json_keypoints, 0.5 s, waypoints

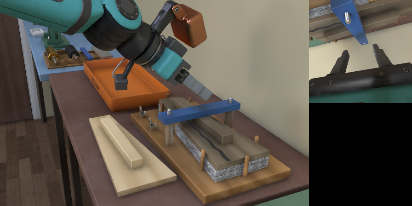R 660 188 140, 76 4 -65, -5 100 0, 60. Camera 389 -408 389, 27 88 -40, 96 -29 0
{"arm": {"points": [569.1, 183.5, 217.3, 662.6, 148.3, 139.7, 658.4, 228.1, 139.6]}}

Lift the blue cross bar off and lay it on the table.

{"arm": {"points": [577.2, 179.6, 166.0, 677.6, 152.9, 93.9, 666.9, 232.0, 93.9]}}
